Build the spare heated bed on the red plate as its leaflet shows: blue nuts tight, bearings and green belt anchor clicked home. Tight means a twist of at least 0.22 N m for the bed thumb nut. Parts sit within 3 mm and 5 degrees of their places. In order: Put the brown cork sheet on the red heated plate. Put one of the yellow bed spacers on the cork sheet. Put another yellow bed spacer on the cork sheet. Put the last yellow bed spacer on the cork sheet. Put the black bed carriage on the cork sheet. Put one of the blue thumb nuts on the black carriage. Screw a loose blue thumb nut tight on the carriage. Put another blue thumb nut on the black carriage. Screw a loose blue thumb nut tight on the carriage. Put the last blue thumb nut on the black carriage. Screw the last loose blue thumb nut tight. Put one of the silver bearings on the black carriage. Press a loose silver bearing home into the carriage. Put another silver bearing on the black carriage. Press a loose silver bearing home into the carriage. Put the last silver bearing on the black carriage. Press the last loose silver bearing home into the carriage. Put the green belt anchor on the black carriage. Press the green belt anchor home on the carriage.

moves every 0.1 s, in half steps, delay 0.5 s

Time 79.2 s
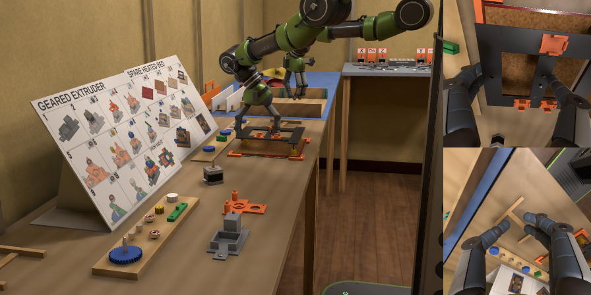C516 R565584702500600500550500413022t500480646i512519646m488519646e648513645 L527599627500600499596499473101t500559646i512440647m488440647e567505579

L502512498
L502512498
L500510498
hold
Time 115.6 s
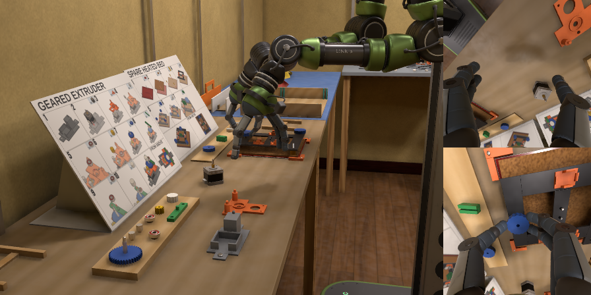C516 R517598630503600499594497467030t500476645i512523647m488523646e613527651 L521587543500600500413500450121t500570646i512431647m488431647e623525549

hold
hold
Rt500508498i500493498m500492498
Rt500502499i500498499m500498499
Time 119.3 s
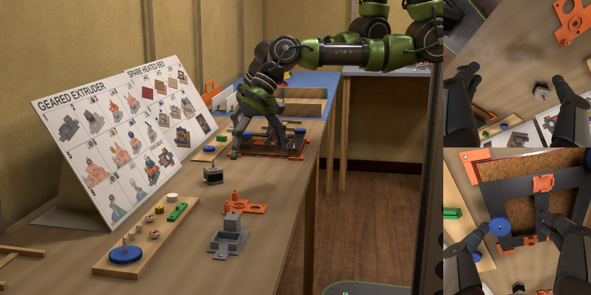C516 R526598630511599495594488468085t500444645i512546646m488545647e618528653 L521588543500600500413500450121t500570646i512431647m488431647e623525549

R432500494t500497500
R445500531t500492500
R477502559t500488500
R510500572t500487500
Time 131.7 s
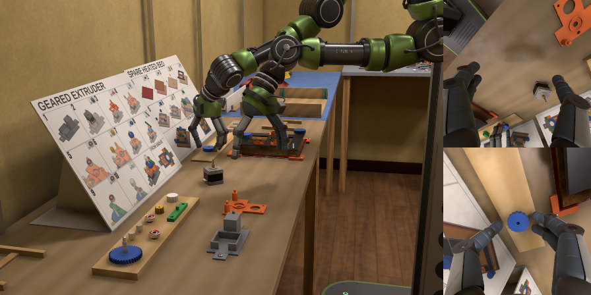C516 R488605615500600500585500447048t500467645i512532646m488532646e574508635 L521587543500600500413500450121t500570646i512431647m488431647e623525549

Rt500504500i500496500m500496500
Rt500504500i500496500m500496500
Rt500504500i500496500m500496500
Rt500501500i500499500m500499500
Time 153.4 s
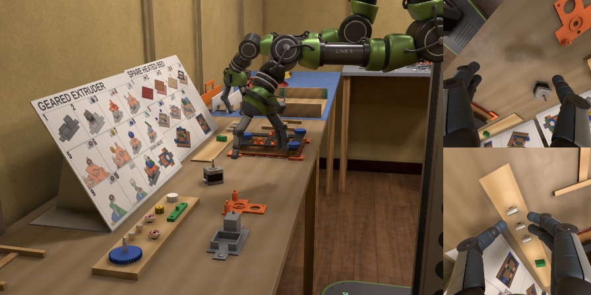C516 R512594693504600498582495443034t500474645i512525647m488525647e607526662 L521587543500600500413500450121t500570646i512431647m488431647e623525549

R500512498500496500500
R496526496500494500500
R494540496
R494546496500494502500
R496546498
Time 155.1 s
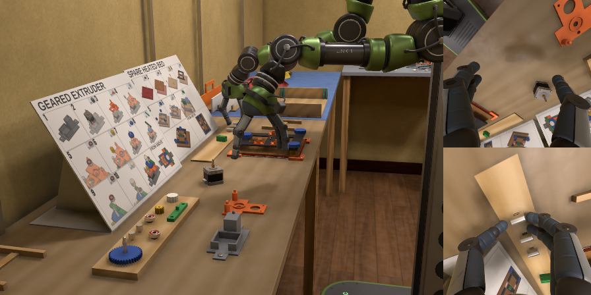C516 R511605693503600498584496446029t500476645i512522647m488522647e604525663 L521587543500600500413500450121t500570646i512431647m488431647e623525549

Rt500510496i500491497m500492497
hold
Ri500490497
Rt500507498
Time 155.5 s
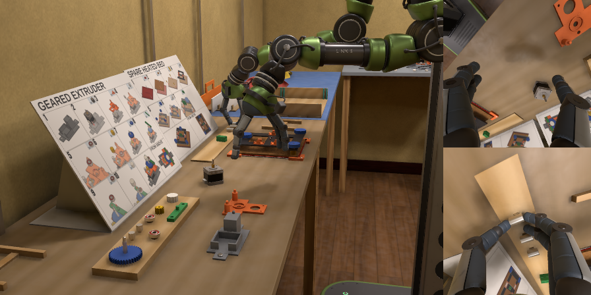C516 R511605693503600498584496446020t500481646i512518647m488517647e604525663 L521587543500600500413500450121t500570646i512431647m488431647e623525549

Rm500499500
Ri500489496m500499500
hold
hold
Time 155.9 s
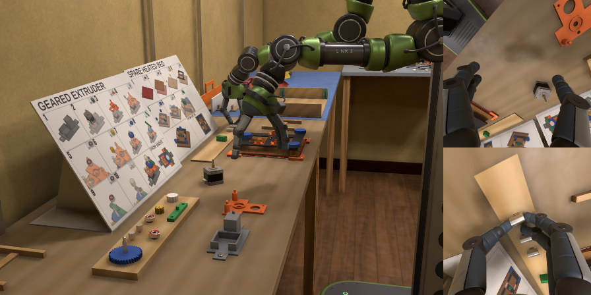C516 R511606693503600498584496446014t500484644i512519647m488511644e604525663 L521587543500600500413500450121t500570646i512431647m488431647e623525549

hold
hold
hold
hold
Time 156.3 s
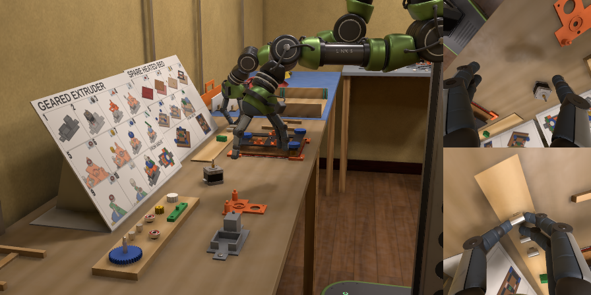C516 R511605693503600498584496446013t500484644i512519647m488509644e604525663 L521587543500600500413500450121t500570646i512431647m488431647e623525549

R502480498
R502458496
R508436482
R519426462498502500500
R540440425
R557462389498504498500
R571484362500506498500
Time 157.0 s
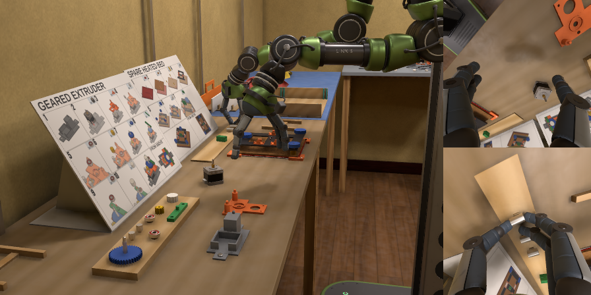C516 R511605693503600498584496446012t500484644i512519647m488509644e604525663 L521587543500600500413500450121t500570646i512431647m488431647e623525549

R577494348
R582498342500506500500i500488496
R582500342498506500500
R577502348498506500500
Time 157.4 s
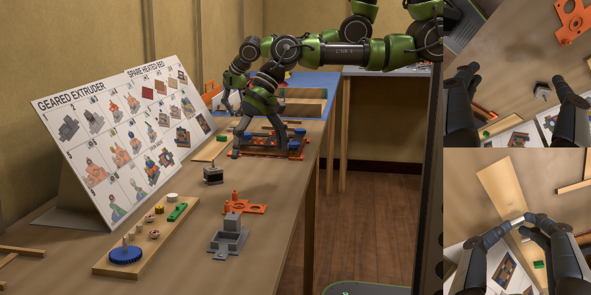C516 R513595688503600498584496445012t500484644i512519647m488509644e609526661 L521587543500600500413500450121t500570646i512431647m488431647e623525549

R573502360498506500500
R561500385
R546500413498504498500
R529500447
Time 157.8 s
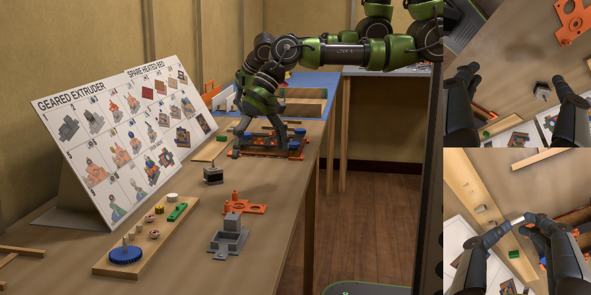C516 R524593666504600498582496443012t500484644i512519647m488509644e622528656 L521587543500600500413500450121t500570646i512431647m488431647e623525549

hold
hold
hold
hold
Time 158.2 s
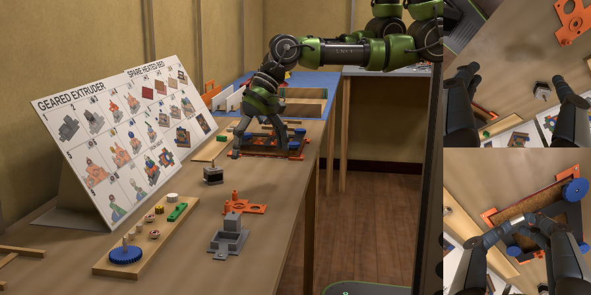C516 R535594644503600498580496440012t500484644i512519647m488509644e630528657 L521587543500600500413500450121t500570646i512431647m488431647e623525549

hold
R502504500500498502500
R502508498
R504512498
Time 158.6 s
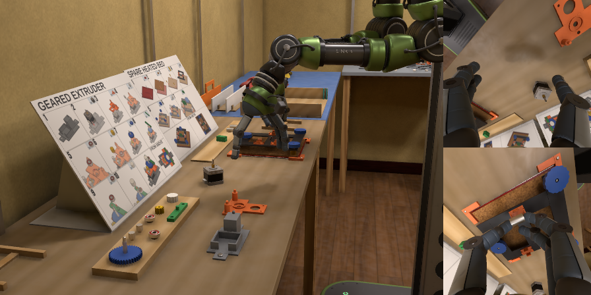C516 R538594637504600497580495440012t500484644i512519647m488509644e631528658 L521587543500600500413500450121t500570646i512431647m488431647e623525549

R504512498
R502512498
R502512500
R502512500
R502514500
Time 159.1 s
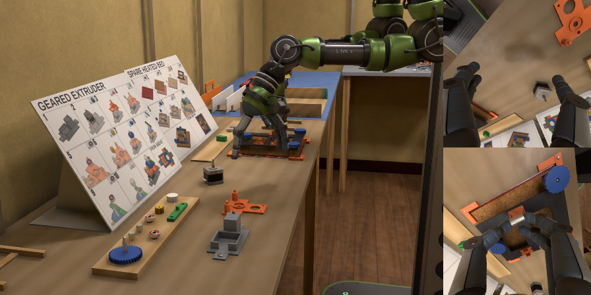C516 R539594637504600497580495440012t500484644i512519647m488509644e631528658 L521587543500600500413500450121t500570646i512431647m488431647e623525549

R502514500
R500512500t500506498i500487495
R502508500
hold
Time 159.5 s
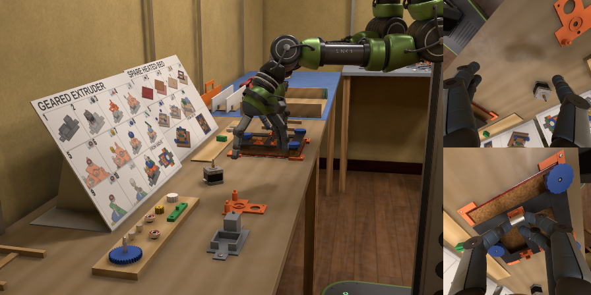C516 R539597637503600497580496440012t500484644i512519647m488509644e631528658 L521587543500600500413500450121t500570646i512431647m488431647e623525549

R502502500
hold
hold
Rt500504499i500490497
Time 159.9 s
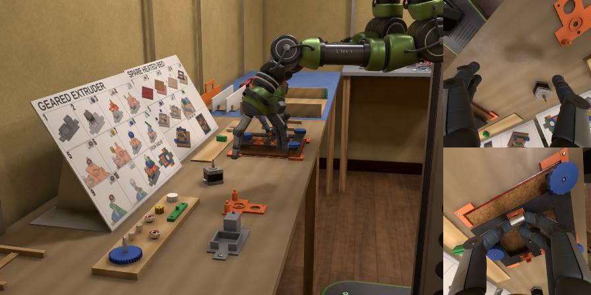C516 R539599637503600497580496440012t500484644i512519647m488509644e631528658 L521587543500600500413500450121t500570646i512431647m488431647e623525549

Rt500501500i500497499
Rt500499500i500501500m500501500
Rt500498500i500502500m500502500
Rt500497499i500503500m500504500
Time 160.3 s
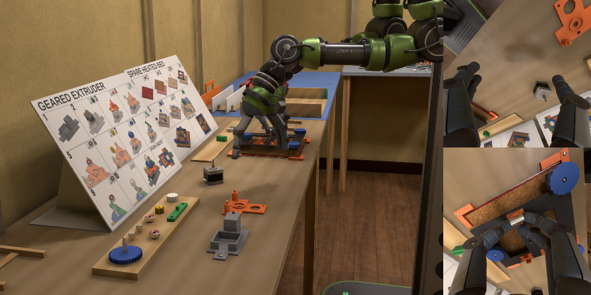C516 R539599637503600497580496440012t500484644i512518646m488509644e631528658 L521587543500600500413500450121t500570646i512431647m488431647e623525549

Rt500496500i500504500m500505500
Rt500494501i500506500m500511502
Rt500495501i500504500m500511502
Ri500501500m500509502
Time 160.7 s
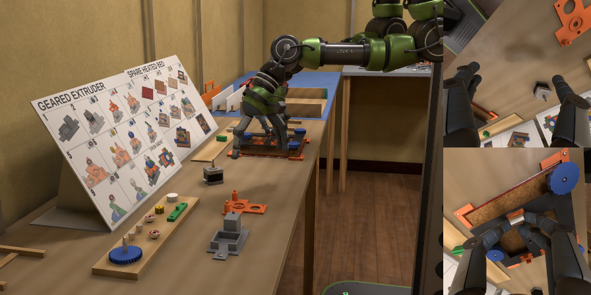C516 R539599637503600497580496440015t500482645i512519646m488509644e631528657 L521587543500600500413500450121t500570646i512431647m488431647e623525549

Rt500498500m500505501
R502496500m500503501
R502486500
R502472500
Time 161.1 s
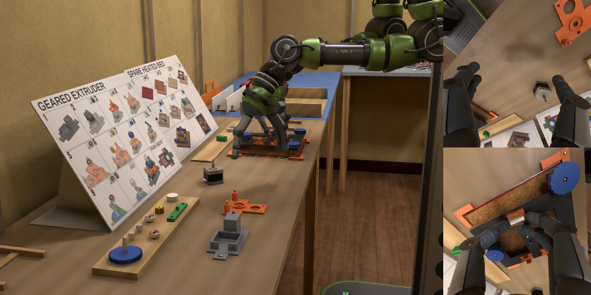C516 R539599637503600497580496440026t500478645i512524646m488517645e631528657 L521587543500600500413500450121t500570646i512431647m488431647e623525549

R510466498498500498500
R518464494496500496500
R530476489494500490500
R536490487492498488500
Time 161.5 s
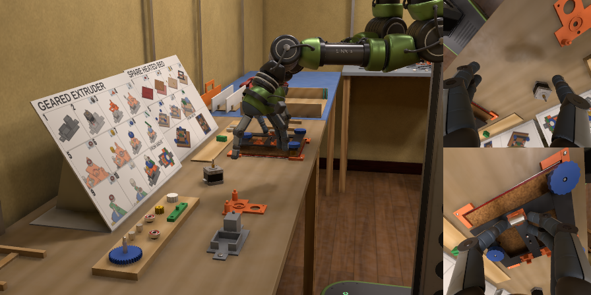C516 R539599637503600497580496440032t500475645i512524646m488524646e631528657 L521587543500600500413500450121t500570646i512431647m488431647e623525549

R532506489
R522518493496500494500
R512524496
R506526498
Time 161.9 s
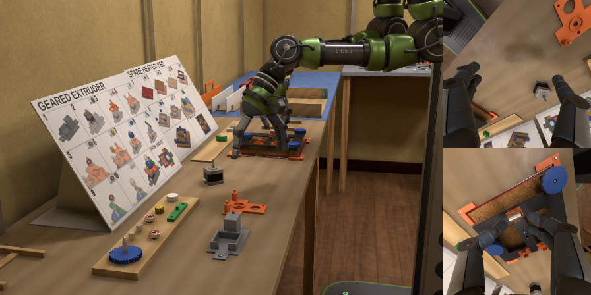C516 R540594636504600496580494440032t500475645i512524646m488524646e632528658 L521587543500600500413500450121t500570646i512431647m488431647e623525549

R506532500t500499501
R506538500
Rt500497502
Rt500495503
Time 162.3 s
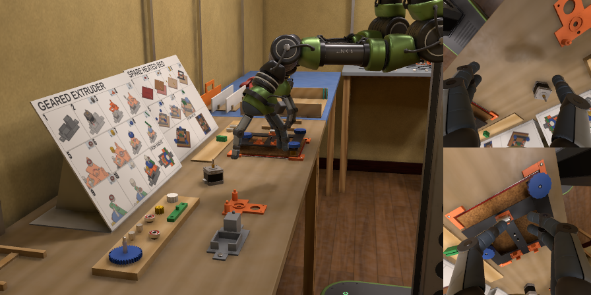C516 R544595634509599493580489441032t500475645i512524646m488524646e633528659 L521587543500600500413500450121t500570646i512431647m488431647e623525549

Rt500493504
R512534498t500492505
Rt500491506
Rt500489506
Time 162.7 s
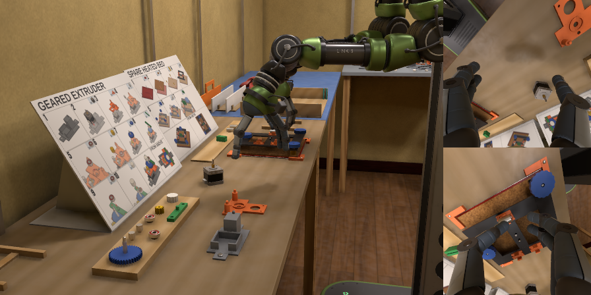C516 R544596634507600494580491441028t500479643i512524646m488524646e633528659 L522587543500600500413500450121t500570646i512431647m488431647e623525549

R512534498t500488506
Rt500487506
R512532500t500486506
R510518500t500485505
R506502504t500484505i500501500m500501500
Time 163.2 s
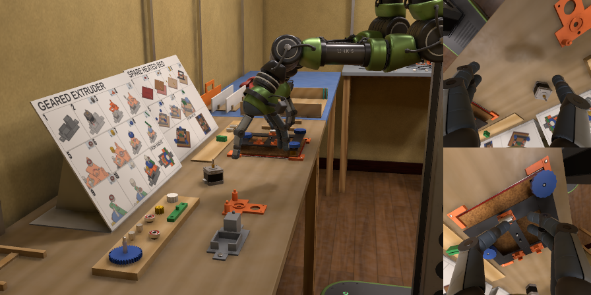C516 R543596635506600495580492440027t500480643i512524646m488524646e633528659 L522587543499600500413500450121t500570646i512431647m488431647e623525549

R491490524496498492500t500483504
R469482551498498496500
R440486585t500485502
R419492608500498502500t500499499
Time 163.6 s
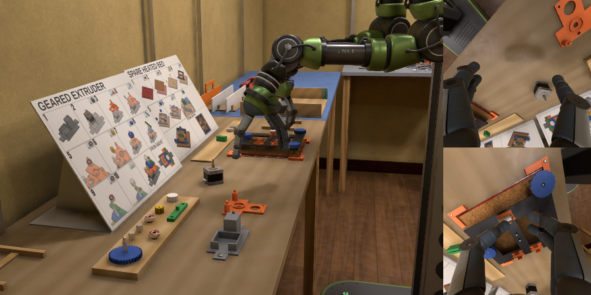C516 R544595634506600495580492440028t500479645i512524646m488524646e633528659 L522587543499600500413500450121t500570646i512431647m488431647e623525549

R409500624502498504500t500509497
R405504628504496506500t500511497
R403506632506496506500
R405508630506496506500
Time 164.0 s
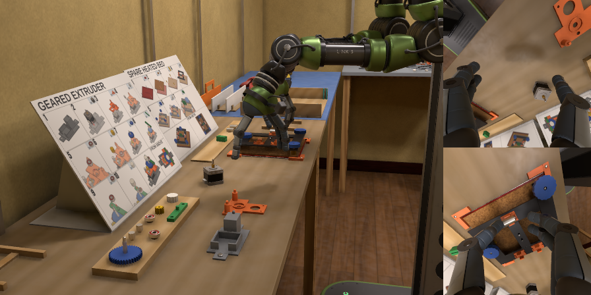C516 R542594638509599494580490441043t500465649i512525646m488525647e633528658 L522587543500600500413500450121t500570646i512431647m488431647e623525549

R409506624506498506500
R419506612504498506500
R436504591504498506500
R453502565
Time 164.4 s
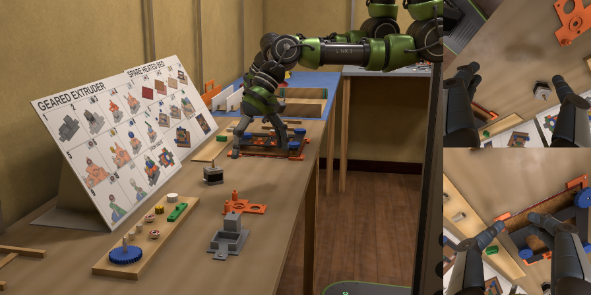C516 R528594656507600494581491442037t500471646i512525646m488525647e625528656 L521587543500600500413500450121t500570646i512431647m488431647e623525549

R473502537
R488500520
R498500506
hold
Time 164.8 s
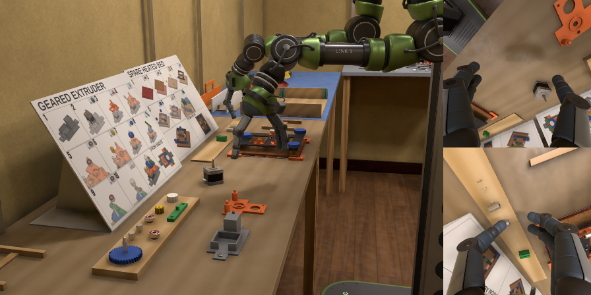C516 R513595675505600496582494443035t500473646i512525646m488525647e612527658 L521587543500600500413500450121t500570646i512431647m488431647e623525549

hold
R498512502
R496524504502498500500
R494536504
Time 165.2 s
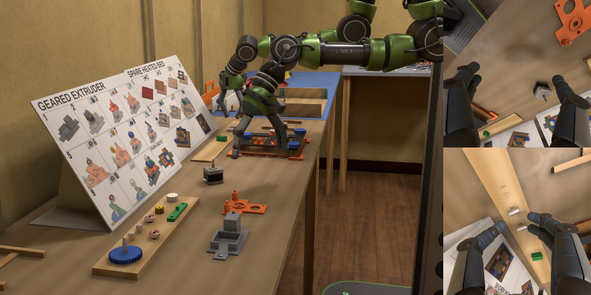C516 R509596682504600497583495444035t500473646i512525646m488525647e606525660 L521587543500600500413500450121t500570646i512431647m488431647e623525549

R496542504
R498542502500498500500
R502538500
R502526500
R502514500
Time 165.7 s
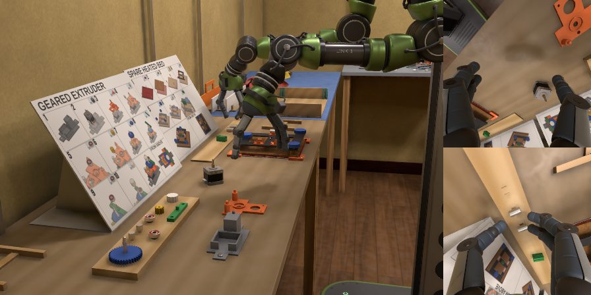C516 R508597682503600497583496444035t500473646i512525646m488525647e605525660 L521587543500600500413500450121t500570646i512431647m488431647e623525549

hold
Rt500505500i500496500m500496500
Ri500490500m500495500
Rt500505500i500495500m500495500
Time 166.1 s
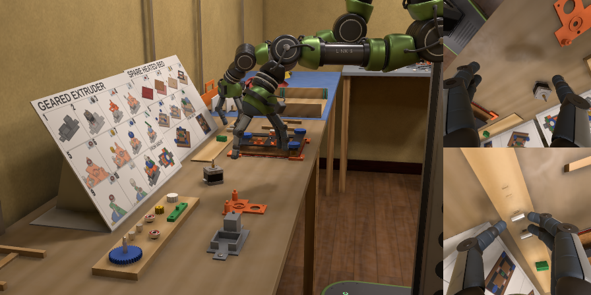C516 R507603683504600498583496445035t500473646i512525646m488525647e603525660 L521587543500600500413500450121t500570646i512431647m488431647e623525549

Rt500505500i500495500m500495500
Rt500505500i500496500m500495500
Rt500502500i500498500m500499500
Rt500505498i500495499m500497499
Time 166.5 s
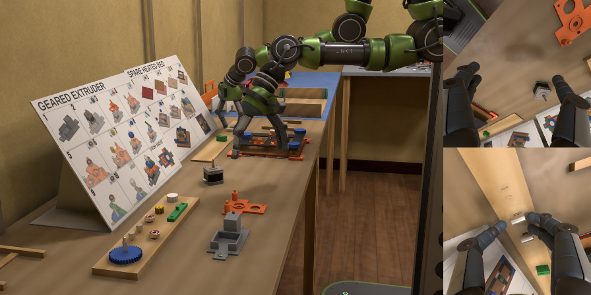C516 R507605683504600498583496445033t500474646i512525646m488524647e602524660 L521587543500600500413500450121t500570646i512431647m488431647e623525549

Rt500509496i500492497m500495498
Rt500510496i500491497m500493498
Rt500509497i500490497m500494498
hold
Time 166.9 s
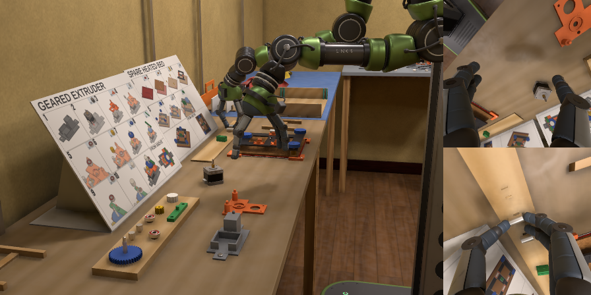C516 R507605683504600498583496445021t500480646i512518647m488518647e602524660 L521587543500600500413500450121t500570646i512431647m488431647e623525549

Ri500488496
hold
hold
R502482500
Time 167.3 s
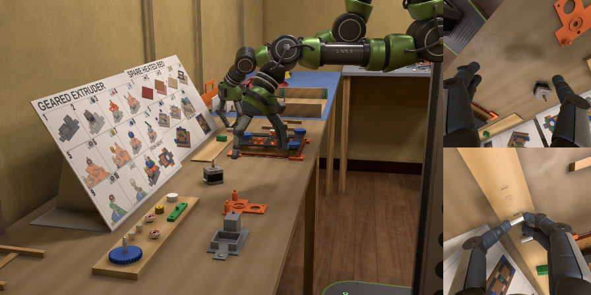C516 R507605683504600498583496445015t500483644i512518647m488514645e602524660 L521587543500600500413500450121t500570646i512431647m488431647e623525549

R502462498
R504438484
R511428464
R522442424500502500500
R531464387500504500500
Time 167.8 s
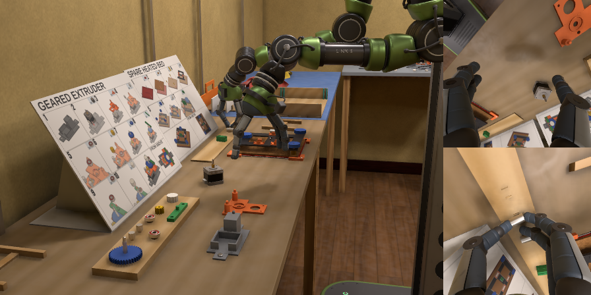C516 R507605683504600498583496445013t500484644i512518647m488510644e602524660 L521587543500600500413500450121t500570646i512431647m488431647e623525549

R537484357
R542494343500504500500
R544498337500506500500
R544500335t500507498i500487495m500499500
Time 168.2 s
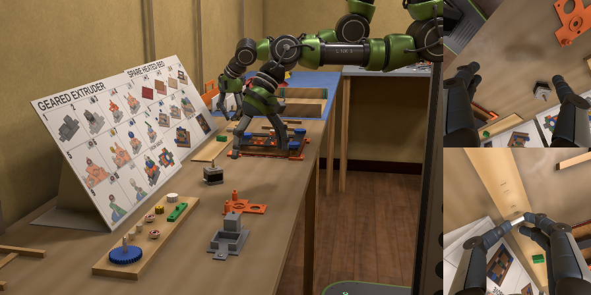C516 R508597680504600498583496445013t500484644i512518647m488510644e605525660 L521587543500600500413500450121t500570646i512431647m488431647e623525549

R544502335498506500500
R544502335
R542502343498504500500
R537500355498504500500
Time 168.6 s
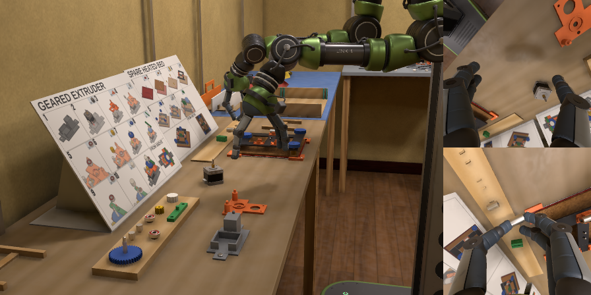C516 R513594658503600498582496443013t500484644i512518647m488510644e611527656 L521587543500600500413500450121t500570646i512431647m488431647e623525549

R533500383
R524500413
R515500448
R509500474
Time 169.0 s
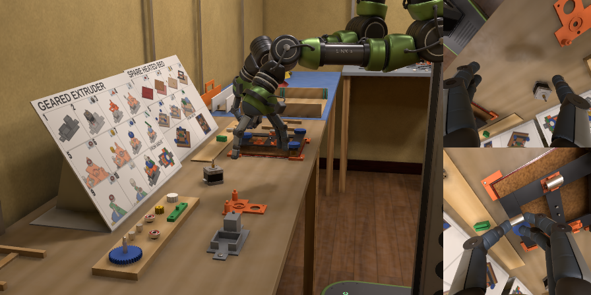C516 R520594633503600498581496441013t500484645i512518647m488509644e613527652 L521587543500600500413500450121t500570646i512431647m488431647e623525549

hold
hold
hold
hold
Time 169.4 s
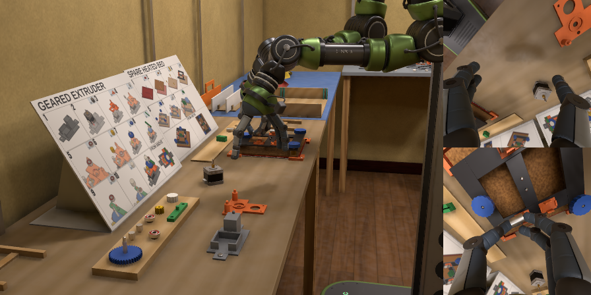C516 R524594614503600498580497440013t500484645i512518647m488509644e612526647 L521587543500600500413500450121t500570646i512431647m488431647e623525549

R504502500500502498500
R504506498
R504508498
R504510498
R504510498
R504512500
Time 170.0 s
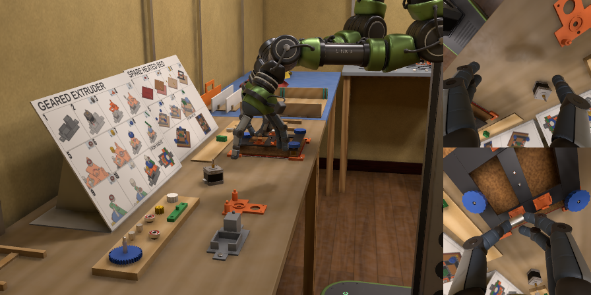C516 R525594612503600497580496440013t500484645i512518647m488509644e611526647 L521587543500600500413500450121t500570646i512431647m488431647e623525549

R502512500
R502512502
R502512502
R502510502
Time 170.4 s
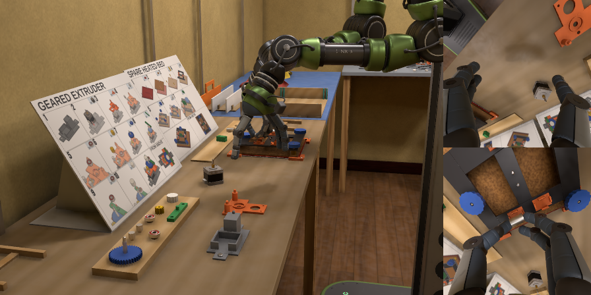C516 R525596612504600498579495439013t500484645i512518647m488509644e610526646 L521587543500600500413500450121t500570646i512431647m488431647e623525549

R502508500
hold
hold
hold
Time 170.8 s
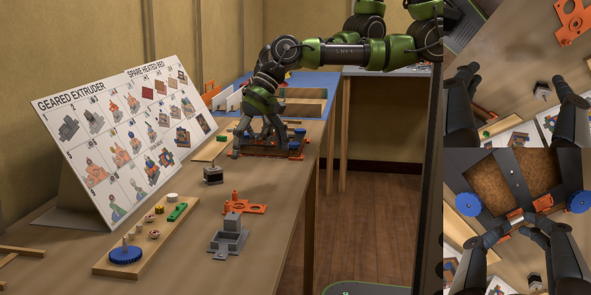C516 R525598612504600498579495439013t500484645i512518647m488509644e610526646 L521587543500600500413500450121t500570646i512431647m488431647e623525549

Rt500505499i500490497
Rt500502500i500496499
Rt500499500i500501500m500501500
Rt500498500i500502500m500502500
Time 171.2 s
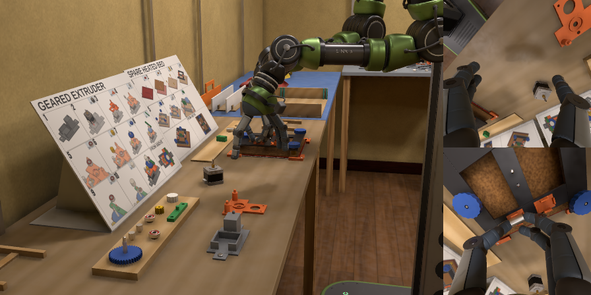C516 R525599612504600497579495439013t500484645i512518647m488509644e610526646 L521587543500600500413500450121t500570646i512431647m488431647e623525549

Rt500497499i500503500m500504500
Rt500496500i500504500m500505501
Rt500493500i500506500m500510502
Rt500493501i500504500m500510502
